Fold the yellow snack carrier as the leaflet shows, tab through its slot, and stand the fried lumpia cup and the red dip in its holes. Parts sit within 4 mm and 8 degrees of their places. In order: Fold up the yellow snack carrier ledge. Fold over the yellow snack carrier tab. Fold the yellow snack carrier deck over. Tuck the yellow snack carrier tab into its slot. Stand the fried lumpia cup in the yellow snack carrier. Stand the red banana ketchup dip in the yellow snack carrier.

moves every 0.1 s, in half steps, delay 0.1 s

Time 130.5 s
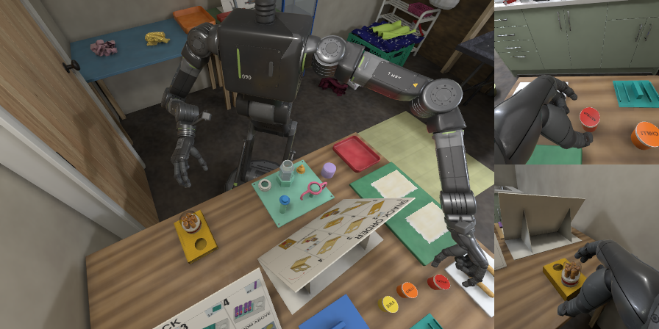C554 R449657354534581452455469416087t515496624i523597625m507598626r490540566l479540559e407659460 L645685280467585458426505567042t515493625i516414626m506457574r490460565l479461560e630605382

L487526486i500504500
L491520491t500497500i500504500
L493512495t500497500i500505500
L496504495500500500500t500497500i500505500
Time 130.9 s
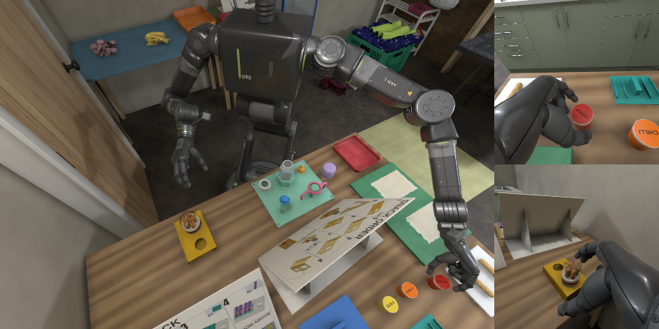C554 R449657354534581452455469416087t515496624i523597625m507598626r490540566l479540559e407659460 L643691277467585458426505567036t515489625i515419626m506457574r490460565l479461560e626610377

Lt500497500i500505500
L498496501t500496500i500505500
Lt500496500i500506500
Lt500496500i500506500
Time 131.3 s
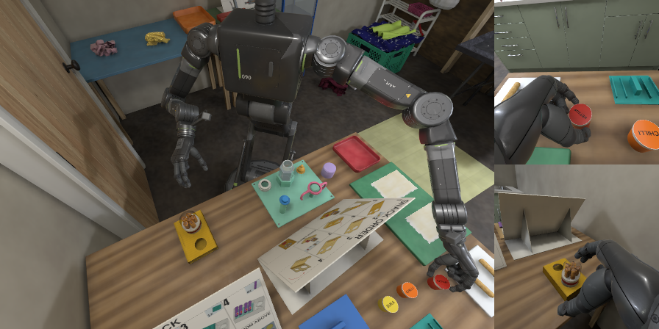C554 R449657354534581452455469416087t515496624i523597625m507598626r490540566l479540559e407659460 L643692276467585458426505567029t515485625i515425626m506457574r490460565l479461560e626610376

Lt500495500i500506500
Lt500499500i500501500
Lt500495499i500506498m500500499
Lt500489498i501511497m500500497r500499498l500500498
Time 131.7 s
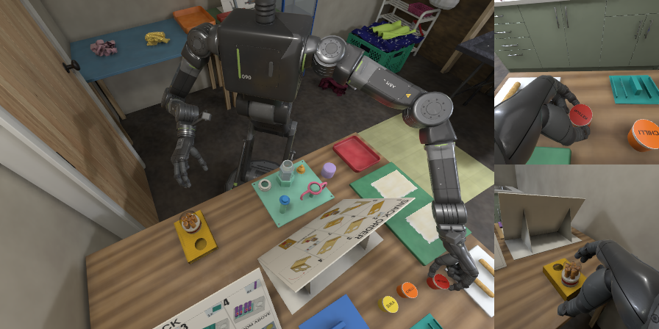C554 R449657354534581452455469416087t515496624i523597625m507598626r490540566l479540559e407659460 L643692276467585458426505567024t515482625i515429626m506457574r490460565l479461560e626610376

Lt501485497i502515496r500500497l501500497
L498496501m500500497
L498488501t502485497m500500497r500500497l501499497
L496478502i501515497m500500497r500500497
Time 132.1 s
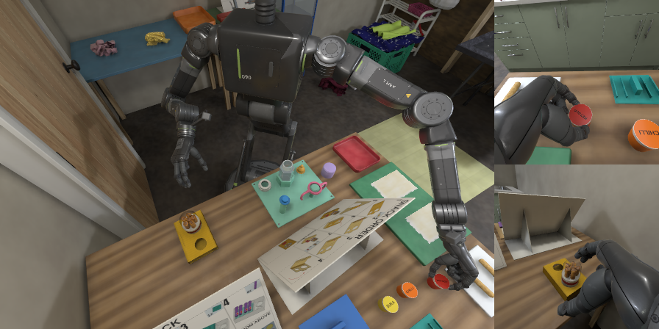C554 R449657354534581452455469416087t515496624i523597625m507598626r490540566l479540559e407659460 L643692276467585458426505567022t515481624i515431625m506457571r491460563l479461557e626610376

L496464502m500500497l500500498
L496452502t501486497i502515496m500500497r499500497l500500498
L496438502
L496434502m500500497r500499498l500499498
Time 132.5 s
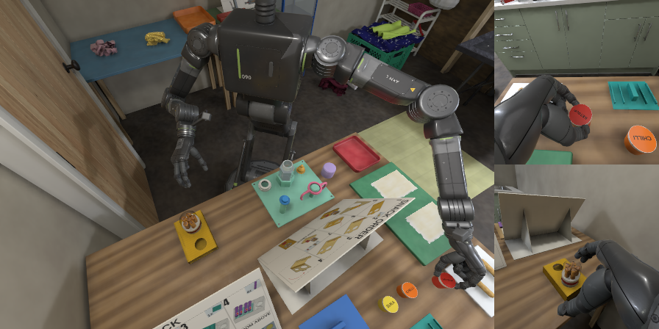C554 R449657354534581452455469416087t515496624i523597625m507598626r490540566l479540559e407659460 L643684276468585458426505567022t515481624i515431625m507457567r490460559l479460554e628607379

L496454502
L496482502
Lt500485498i502514497m500499498r499499499l500499499
hold
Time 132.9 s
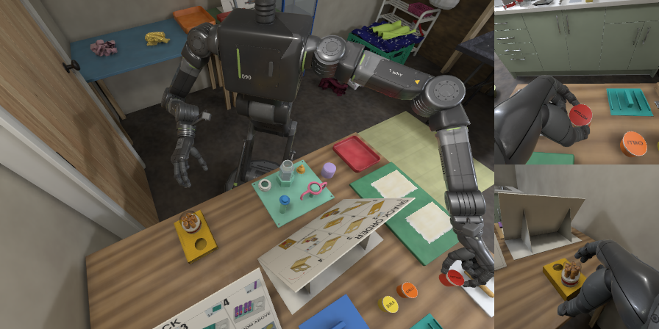C554 R448657354534581452455469416087t515496624i523597625m507598626r490540566l479540559e407659460 L643677276467585458426505567022t515481624i515432625m507457564r491459558l479460552e631602382

L496494500
L484470499500506500500t501485497m500499500r500499499l500499499
L468444498500510500500
L449426495500514500500
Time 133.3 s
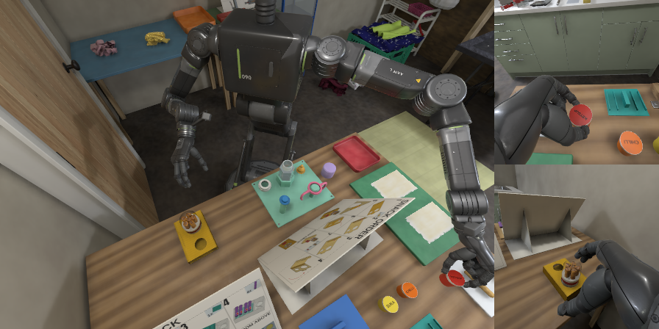C554 R449657354534581452455469416087t515496624i523597625m507598626r490540566l479540559e407659460 L641673276466585459428504569022t514481624i515431626m507455563r490458556l478458551e631602383

L434420496500518500500
L425420496500520500500
L424420499500518500500
L423424501500518500500
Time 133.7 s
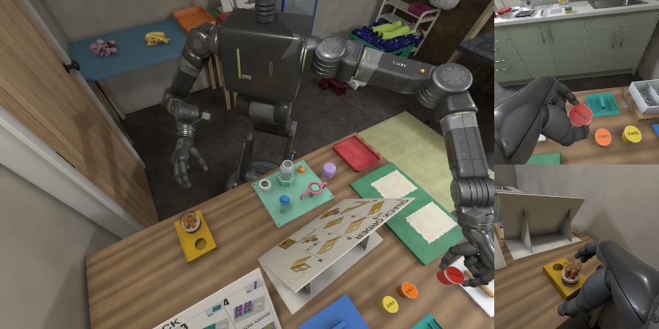C554 R448657354534581452455469416087t515496624i523597625m507598626r490540566l479540559e407659460 L627657275462585464437505577023t514481624i515431626m507455563r490458556l478458551e634597387

L421424502500518500500
L419426503501520502500
L418426506501520502500
L417428506500520500500
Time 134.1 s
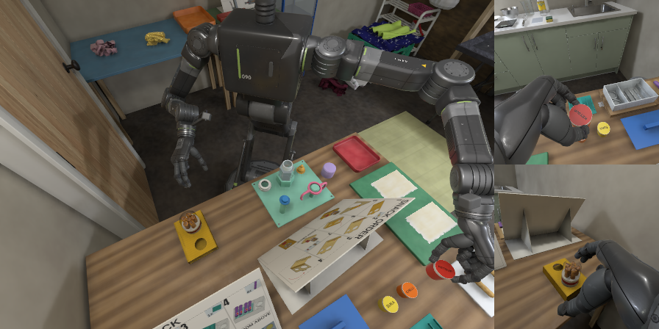C554 R449657354534581452455469416087t515496624i523597625m507598626r490540566l479540559e407659460 L611642276457585469448504585023t514481624i515431626m507455563r490458556l478458551e635595389

L416432509500518500500
L412434511500518500500
L410438512500518500500
L407442513500520500500
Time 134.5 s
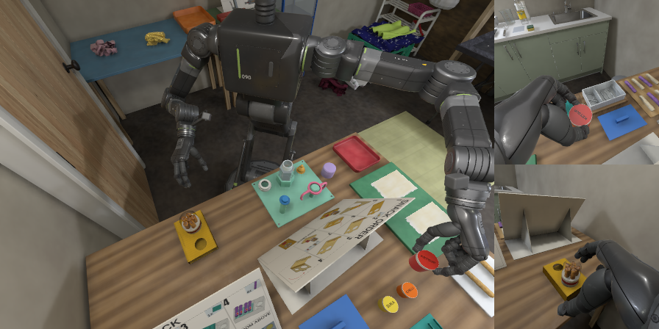C554 R449657354534581452455469416087t515496624i523597625m507598626r490540566l479540559e407659460 L593628278454585475459505591023t514481624i515431626m507455563r490458556l478458551e634594387

L408446515501520502500
Re498500501 L404452517501518502500e484490472
L401454516500518500500
L399462517500518500500
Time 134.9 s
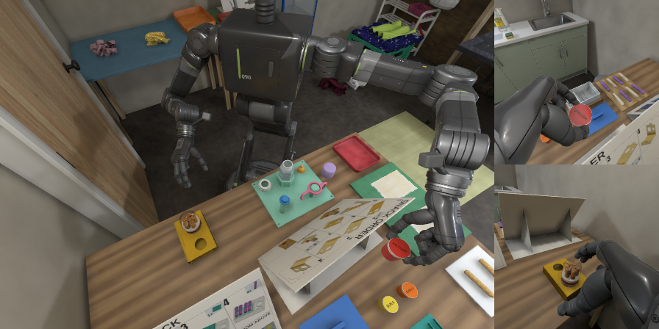C554 R449657354534581452455469416087t515496624i523597625m507598626r490540566l479540559e407659460 L573618282450585482472504596023t514481624i515431626m507455563r490458556l478458551e631593382

L396472519500520500500t503485497r500499500
L394480519500520500500
L394486519500518500500
L394494519500518500500
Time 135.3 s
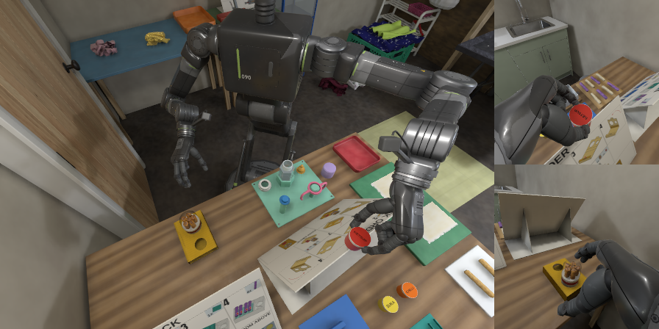C554 R449657354534581452455469416087t515496624i523597625m507598626r490540566l479540559e406659460 L552612286448585489485504599023t516481624i515431626m507455563r490457556l478458551e626592374

L395502517501518502500t500486497e461494456
L395510517500518500500
L395514517500518500500
L396522519500520500500
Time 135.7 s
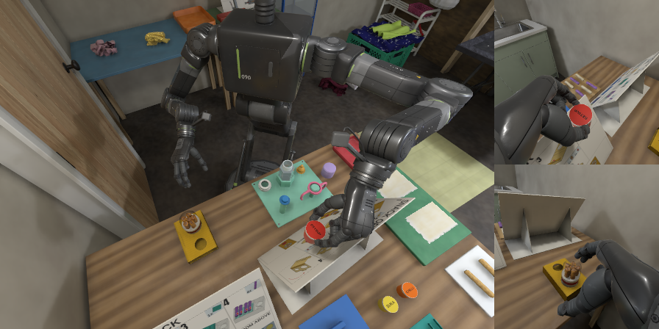C554 R448657354534581452455469416087t515496624i523597625m507598626r490540566l479540559e407659460 L530614290447585496498504600023t515481624i515431626m507455563r490457556l478458551e617592364

L397526516498518501500
L397530516498518501500
L399534517501518502500e445510464
L402538518500518500500
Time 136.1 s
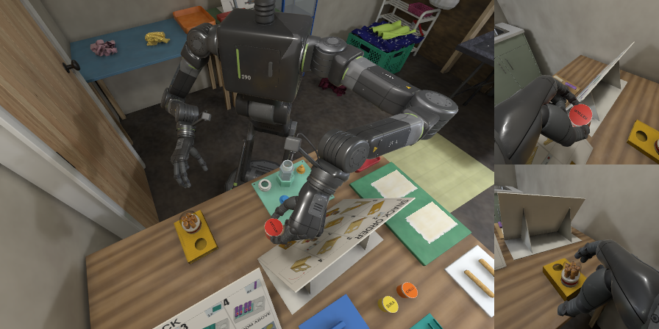C554 R448657354534581452455469416087t515496624i523597625m507598626r490540566l479540559e407659460 L508620293447585503512504599023t515481624i515431626m507455563r490457556l478458551e606595356

L404540517500518500500
L407546518500518500500
L407546518498518501500
L409550519498518501500e433522476
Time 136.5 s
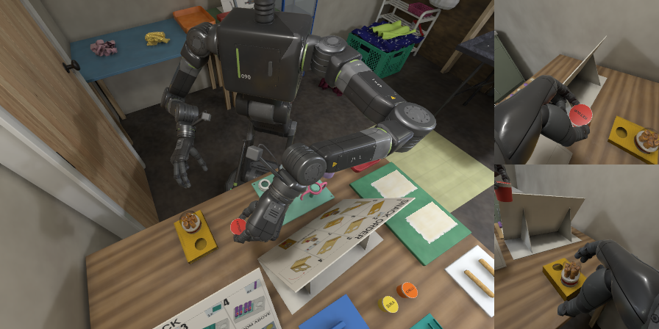C554 R448657354534581452455469416087t515496624i523597625m507598626r490540566l479540559e407658460 L488629297448585510526504597023t515481624i515431626m507455563r490457556l478458551e593598349

L411554518500516500500e433522481
L416560520500510500500e431528484
L421562520e436534491
L428572521e436540495
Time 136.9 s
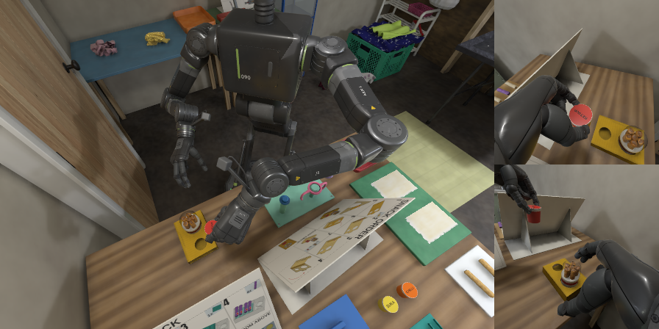C554 R448657354534581452455469416087t515496624i523597625m507598626r490540566l479540559e407659460 L469642301449585515535504594023t515481624i515431626m507455563r490457556l478458551e578603344

L433576518e438544501
L443582516e445548506
L454592515e452552510
L468596513e460554514
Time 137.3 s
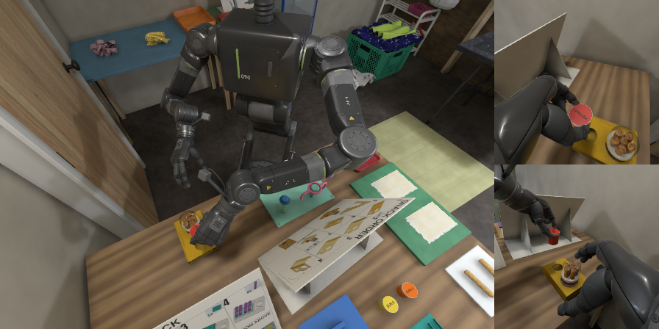C554 R448657354534581452455470416087t515496624i523597625m507598626r490540566l479540559e407659460 L455659304449585515535504594023t515481624i515431626m507455563r490457556l478458551e565612344

L478594510e468552517
L490576507e476542516
L497552504e487528510
L502522499
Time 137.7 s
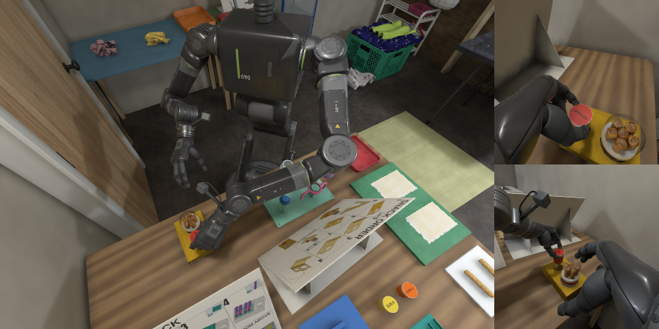C554 R448657354534581452455469416087t515496624i523597625m507598626r490540566l479540559e407659460 L451677306449585515535504594023t515481624i515431626m507455563r490457556l478458551e558623347

L503506501
hold
hold
hold
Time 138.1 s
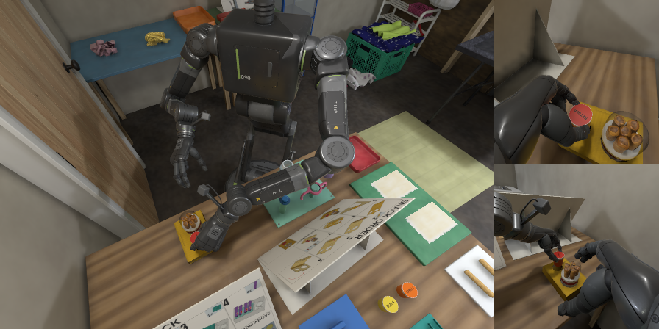C554 R448657354534581452455469416087t515496624i523597625m507598626r490540566l479540559e406659460 L451679306449585515535504594023t515481624i515431626m507455563r490457556l478458551e557624348

hold
L503496501
L505496502
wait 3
L502510499
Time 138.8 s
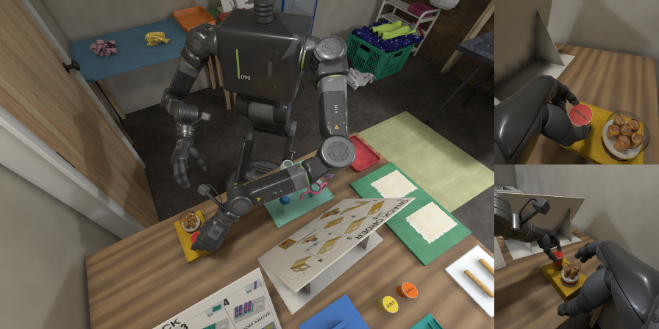C554 R448657354534581452455469416087t515496624i523597625m507598626r490540566l479540559e406659460 L451679306449585515535504594023t515481624i515431626m507455563r490457556l478458551e557624348

L502522499
L501530502
L501526502
L501528502
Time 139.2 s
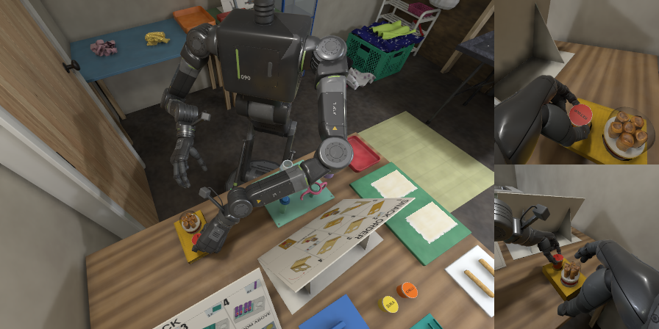C554 R448657354534581452455470416087t515496624i523597625m507598626r490540566l479540559e406659460 L451684306449585515535504594023t515481624i515431626m507455563r490457556l478458551e556626349

L503528501
L503522501
L503516501
L501512502
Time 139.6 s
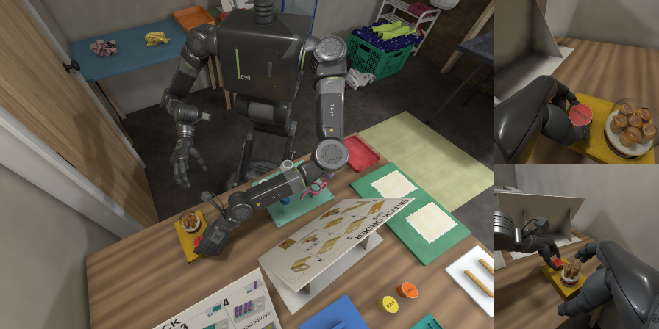C554 R448657354534581452455470416087t515496624i523597625m507598626r490540566l479540559e406659460 L451690306449585515535504594023t515481624i515431626m507455563r490457556l478458551e555630351

L501508502
hold
hold
Lt500493499i501508498
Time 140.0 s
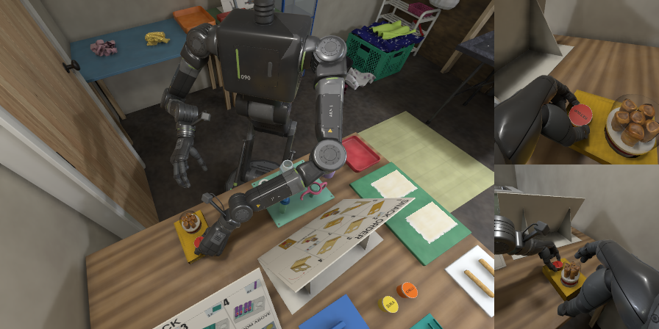C554 R448657354534581452455469416087t515496624i523597625m507598626r490540566l479540559e406659460 L451692306449585515535504594023t515481624i515431626m507455563r490457556l478458551e554631351

Lt499500500i500501500
Lt500501500i500499500
L501500502t500502500i500499500
Lt499503500i500499500
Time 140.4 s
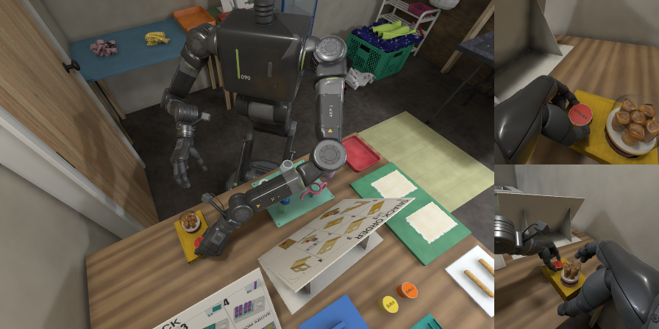C554 R448657354534581452455469416087t515496624i523597625m507598626r490540566l479540559e406659460 L451692306449585515535504594024t516481624i515429626m507455563r490457556l478458551e554631351

Lt499504500i500498500
Lt499511500i500489499m500501504r500501502l501502502
Lt499513500i500489499m500501506r500502506l500501503
Lt498512500i500493500m500500506r500501505l501502506
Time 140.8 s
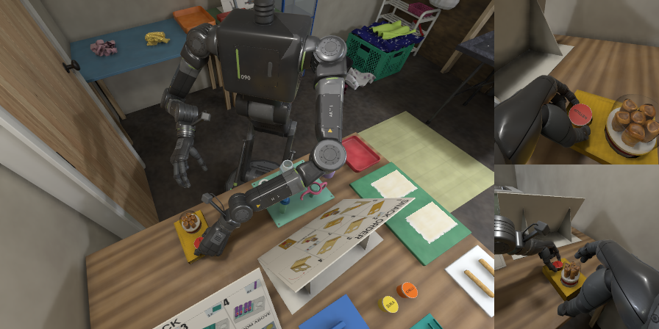C554 R448657354534581452455469416087t515496624i523597625m507598626r490540566l479540559e406659460 L451692306449585515535504594029t516484624i515424626m507455564r490457557l478458551e554631351

Lt498509500m500500506r500501503l500501504
L504496500m500501505r500500502
L507492501t498505500i500501500r500500502l500500502
L513484498t498502500m500500502r500500502
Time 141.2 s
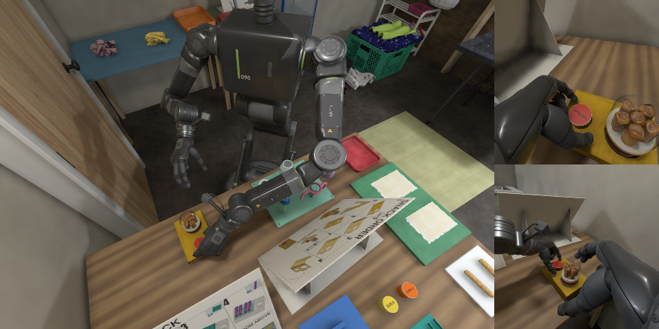C554 R448657354534581452455469416087t515496624i523597625m507598626r490540566l479540559e406659460 L451692306449585515535504594043t516495624i515417626m507456572r490459562l478460557e554631351

L516472497t499497500r500500502e521484492
L522460494t500493500r500500502l501500501e528476489
L530450493t501492500e536470487
L534434493r500501501l500500501e541464485
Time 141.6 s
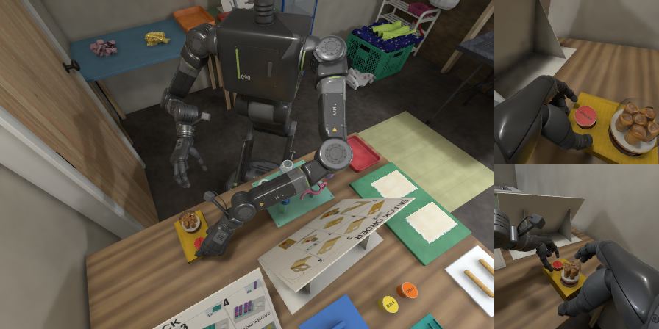C554 R448657354534581452455469416087t515496624i523597625m507598626r490540566l479540559e406659460 L454687305449585515534504594042t514494624i515418626m507456574r490459565l478460558e558628350

L532410493501500502500e545452483
L530400493e541448483
L528404493500500500500e535448485
L522422496e529456491
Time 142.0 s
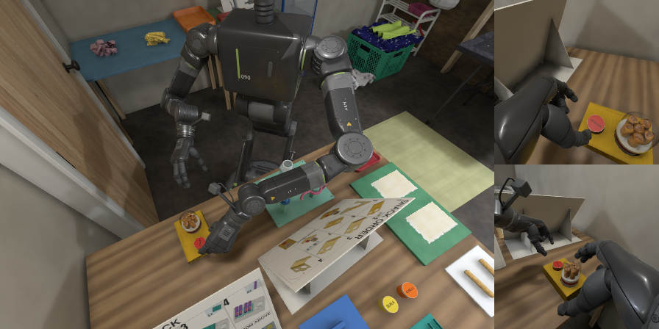C554 R448657354534581452455470416087t515496624i523597625m507598626r490540566l479540559e407659460 L461670303448584515534505594037t515489624i515418626m507456574r490460566l478460559e567619346

L515444499
L509466500
L504486500
hold
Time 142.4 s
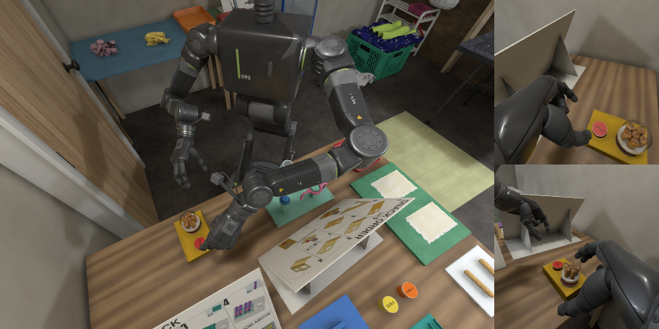C554 R448657354534581452455469416087t515496624i523597625m507598626r490540566l479540559e406659460 L464658302449585515534504594037t515489624i515418626m507456574r490460566l478460559e572612345

hold
hold
hold
hold
